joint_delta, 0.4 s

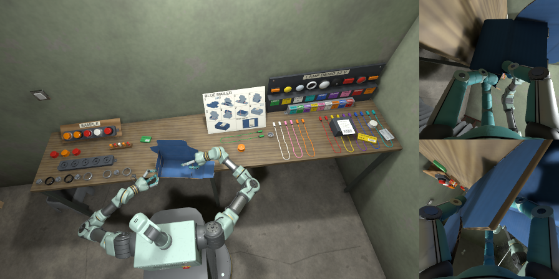R joints 61 42 -56 94 -84 68 11, 539 -70 904, 8 89 -44, -99 1 -15, 84, tips 0 -53 147, 40 21 147, -44 26 147. L joints 33 58 -38 135 -139 45 34, 473 127 905, 61 -72 -33, 55 8 83, 16, tips 0 35 145, -2 6 128, -1 -7 134. Torso joints 246. Base. Camera -188 -295 2238, 55 4 -83, -9 -99 -10

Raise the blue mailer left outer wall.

R478496499492503493471528t500506500i548514488m500500500 L462499514508433438461525t500499499i521482515m481495509 B500500500
